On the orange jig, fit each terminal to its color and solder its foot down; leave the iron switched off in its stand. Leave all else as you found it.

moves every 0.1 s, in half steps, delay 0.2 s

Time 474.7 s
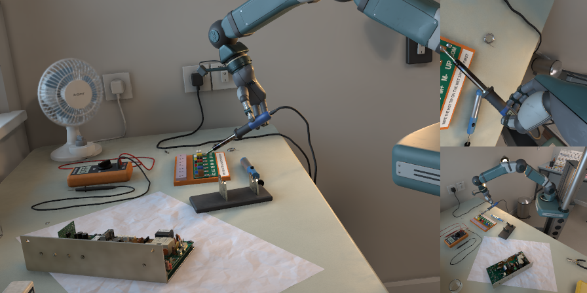C516 R513578574504562421558563553016t516530625i523562625m506561625e564499545

hold
hold
hold
hold
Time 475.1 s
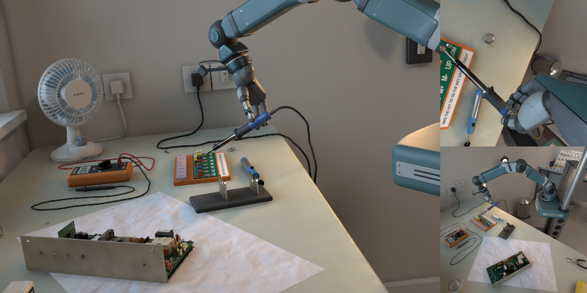C516 R513578574504562421558563553016t516530625i523562625m506561625e564499545

R500496500
R502482498
R504460497
R509432491
R510414483501498504500
R509432461505490511500
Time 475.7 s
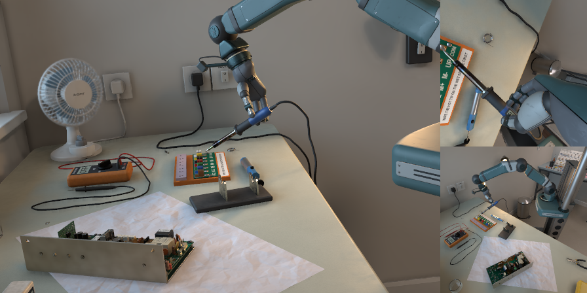C516 R514574574504562422557563553016t516530625i523562625m506561625e565497544

R506466438508482517500
R499504413511472524500
R497530397514466530500
R496542389514462532500
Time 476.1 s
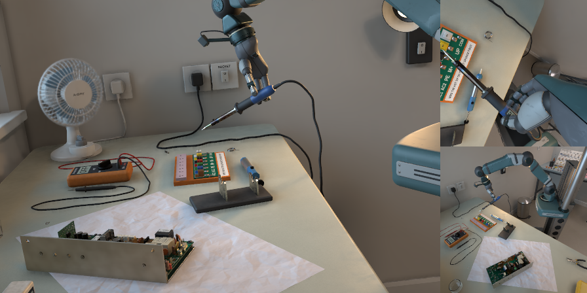C516 R516561566505565424549565559016t516530625i523562625m506561625e572485535

R497546387514460534500
R496546389514458534500
R498544391514458534500
R499540403512462532500
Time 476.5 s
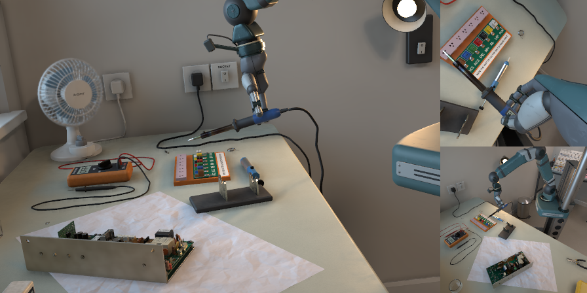C516 R515570542509575434514565575016t516530625i523562625m506561625e581472519

R498534419509468525500
R495530447506478517500
R493526475503490508500
R495516491t500526490i499488495
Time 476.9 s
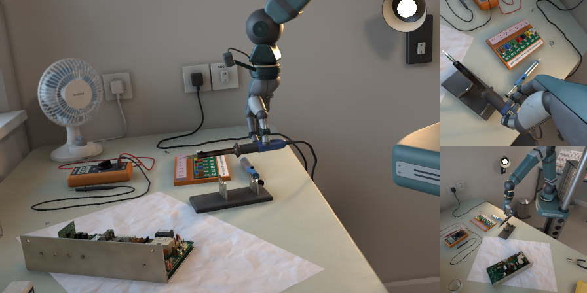C516 R514579521509582443477557579016t516530625i523562625m506561625e588467509

R496504497500500500500
hold
hold
hold
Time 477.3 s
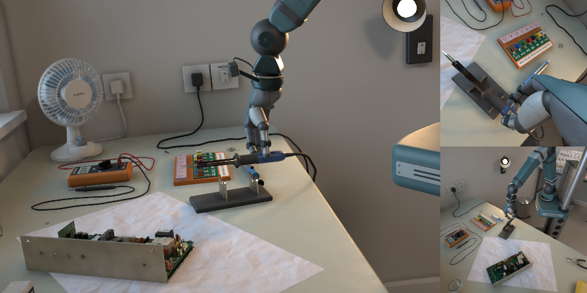C516 R513583518508583445471555578016t515530625i524561625m506561625e587468508

hold
hold
hold
hold
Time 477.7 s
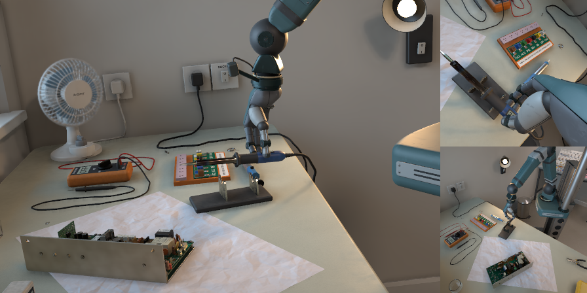C516 R513583518509583445471555578016t515529625i524561625m507561625e587468508

hold
R500514500500502500500
R500528500500504500500
R500538500500504500500
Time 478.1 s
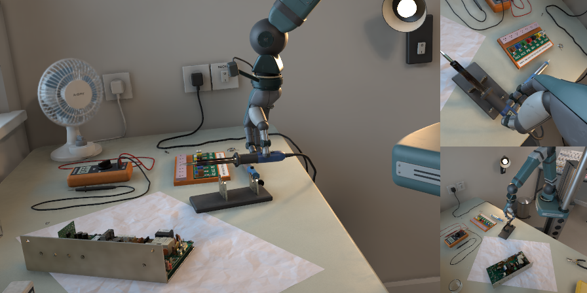C516 R513583518508583445471555578016t515529625i524561625m507561625e587468508

R500540500500504500500
R500534500
R500526500t501521494i498492498m499488495
R500514500t500507498i499497499m500496498
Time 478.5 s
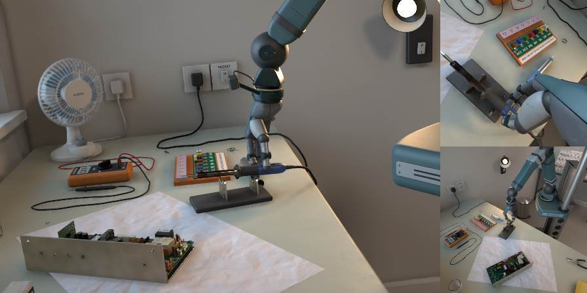C516 R513590517507583444473556579016t515529625i524561625m507561625e582470509

Rt500499500i500501500m500501500
R502502500t500498500i501504500m500503500
Rt500496500i501506500m500505500
Rt500491499i500511500m500513500
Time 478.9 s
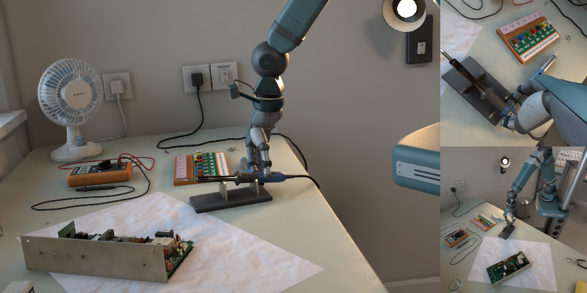C516 R513594517507583444474556579019t514527625i524561625m507561625e580471510

Rt501492499m500510500
Rt501496499
hold
Rt500501500
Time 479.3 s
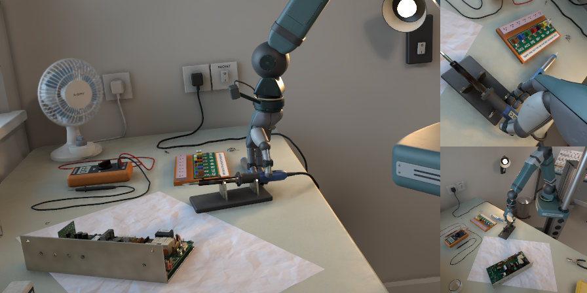C516 R513594517507583444474556579033t514522624i524570625m507570625e580471510

Ri500500501
hold
hold
hold
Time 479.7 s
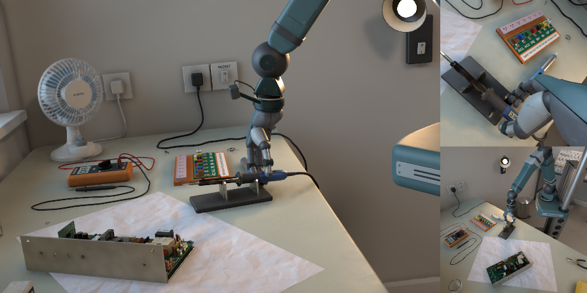C516 R513594517507583444474556579039t515520624i524573625m507573625e580471510

R499490508500502500500
R498476516500504500500
R497458522500506500500
R497440524500506500500
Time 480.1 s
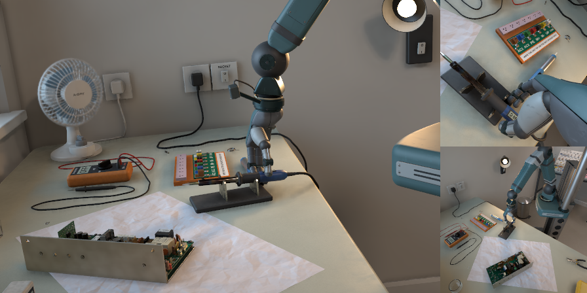C516 R513594518507583444474556579039t515520624i524573626m507573625e581471510

R497426522500506500500
R500424514
R499440508
R499464504500500498500
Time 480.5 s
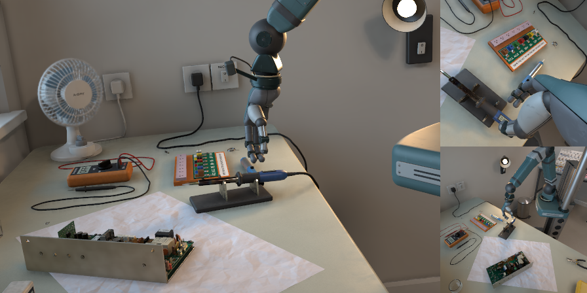C516 R512581523504583444478556580039t515520624i524573626m507573625e588468510

R500484502
hold
hold
hold
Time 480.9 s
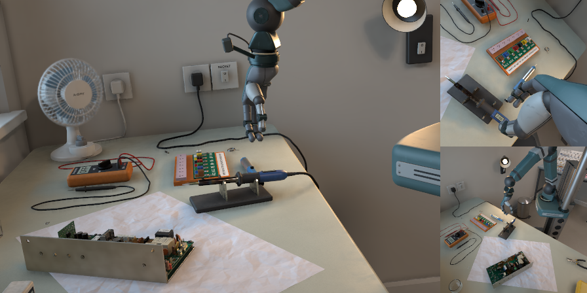C516 R512572524504582444478556580039t515520624i524573626m507573625e592466509

Rt500500501i500502500m500499500
Rt500493502i498510502m499491496
Rt500481502i496521501m498478480
Rt500473499i494525499m499472461
Rt500476497i494522496m501481456
Rt500485497i495513497m501493471
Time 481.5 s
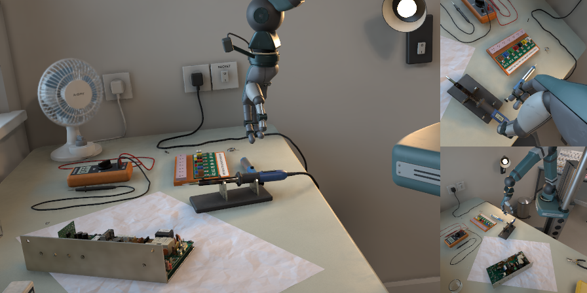C516 R512571524504582444478556580043t515516626i523580627m506568622e592466509

Rm501498490
Rm500500496
hold
R499500508500502502500t500511501i499489501
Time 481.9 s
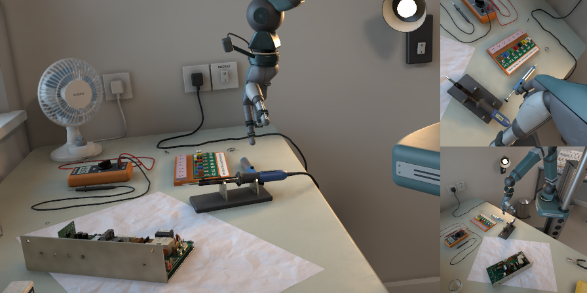C516 R512571524504582444478556580071t515488623i516605624m506544577e592466509

R495500522501502504500i499487501
R492500543505502509500t500513500i500488500
R489502571508502515500t500510495i500489490
R483502599512502520500t500512489i501488484
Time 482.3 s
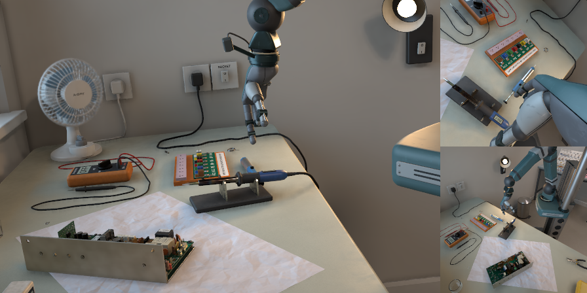C516 R512571526502583444478555581058t515496624i515595626m506544574e592466509

R479502616515502522500t501512484i501489484
R477504628519502523500t501510487i502490491
R479504630521500521500t501512492i501492497
R479502632523498521500t499505498i500496498m500500499
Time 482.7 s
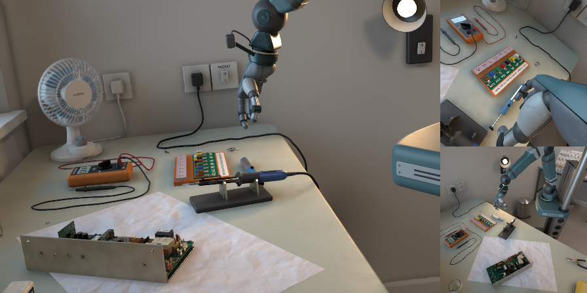C516 R508572546490587451473545585035t516511615i516579611m506544574e591467514

R479502632526498519500t500501499i500497500m501500500
R479504632528498518500t500502499
R479506630528496516500t501503499m500500501
R481518616526496514500t500502499i500497499
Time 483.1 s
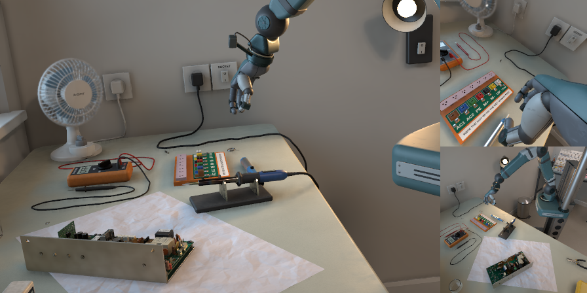C516 R502573574477591466467525591023t516520607i517572607m506544574e587471523

R486540595523496511500t501509497i502490496m500500498
R489564565517498508500t500501500i500501500m500499500
R495582536509500505500i499503501m500500501
R500578516506500503500m500500501
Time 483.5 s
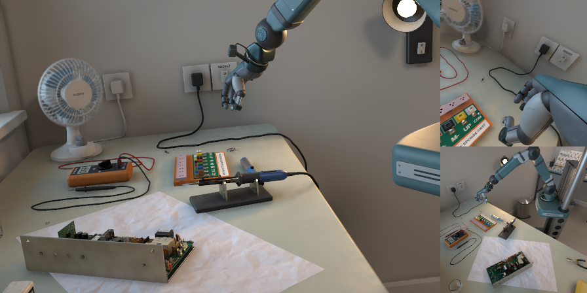C516 R497576597470594481463507593019t517522606i517569607m506544574e581478534

R501558506
R502534502
hold
hold
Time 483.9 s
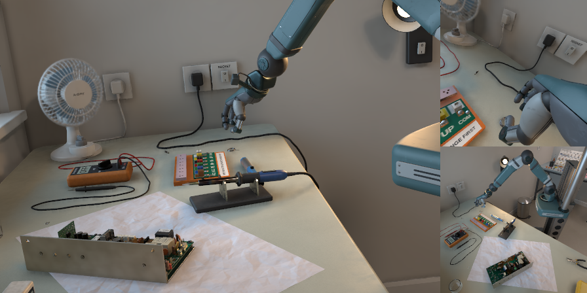C516 R496593604468594487462500593018t517524606i517570608m506544574e575486541

hold
hold
R500510500500502502500t500498500i500502500
R502524502499506506500
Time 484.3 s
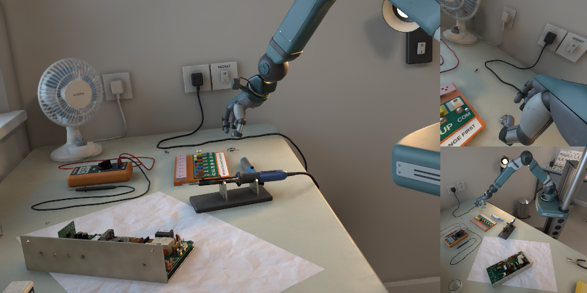C516 R496595604468594487462500593018t517523606i517570608m506544574e574487542

R502538502499510510500
R502544502498512512500
R500540500499508508500
R500530500
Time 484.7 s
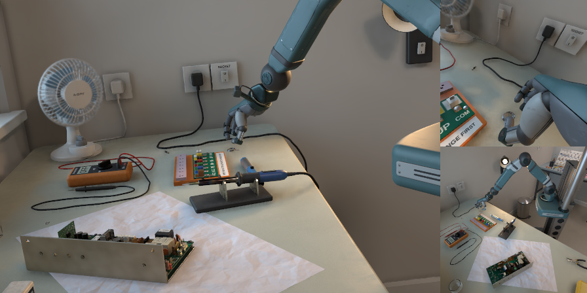C516 R496601605462592488467499594021t517522606i517572608m506544574e573489543

R500514500
hold
R500504500500500500500t500504501i500495500
hold
Ri501495500
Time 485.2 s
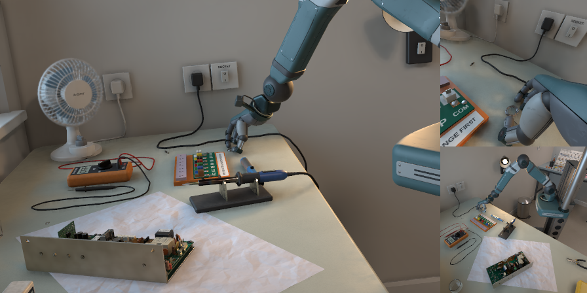C516 R496605605459591489469498595021t517522606i517572608m506544574e571493546

Rt500503500i501495500
Ri501495500
Rt499503500i500495500
Rt499503500i500495500
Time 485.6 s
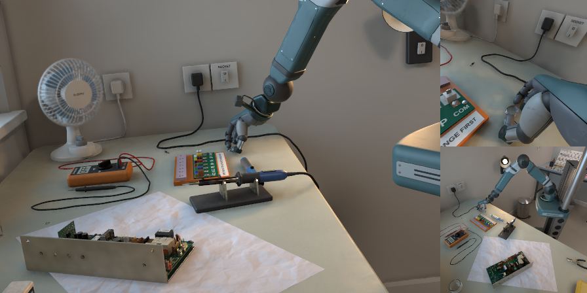C516 R496605605459591489469498595015t518525606i518566608m506544574e570493545

Rt499501501i500499500
Rt499501500i500498499m500500499
Rt499501499m500500497
Rt500503499i501496498
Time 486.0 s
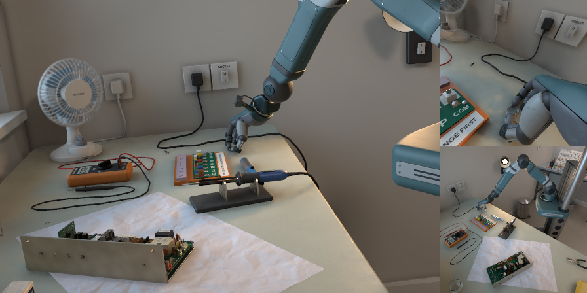C516 R496605605459590489469498595011t518527606i518563608m506544574e570493546

Rm500500497
R502502500t499502500m500500497
Rm500500497
Rm500500497
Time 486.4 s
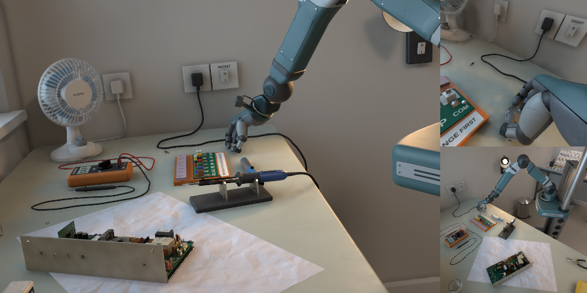C516 R496605605459591489469498595010t519528606i518563608m506544571e570493546

Rm500500497
R500500502503494494500
R499498504506486487500
R499498506510480483500
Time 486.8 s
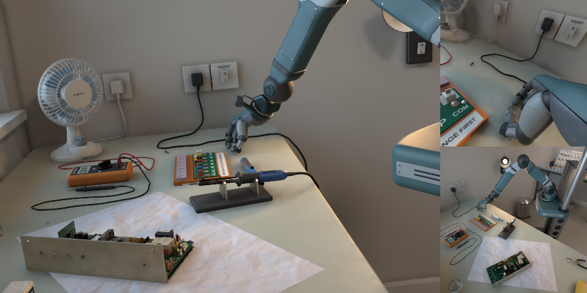C516 R496605605459591489469498595009t519529606i518563608m506544567e571493546

R497498508513476481500t499500500i500497499
R497498508513474479500m500500501
R497498508515470478500
R497498508519466476500t500501499
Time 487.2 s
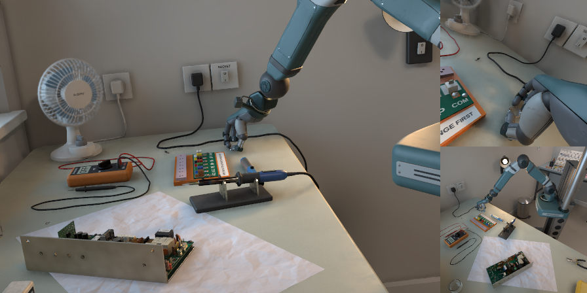C516 R496605606469595490459496591009t518529606i518562608m506544566e570493546

R497498510521462477500
R497500510521460475500
R497500508523458475500
R497498508527458477500
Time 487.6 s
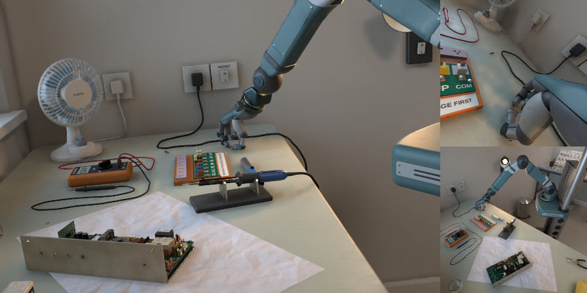C516 R496605608491600499434494575009t518528606i518561608m506544567e570494546

R497498508529456480500
R497498508531458482500
R497498508532458484500
R499498508536460487500
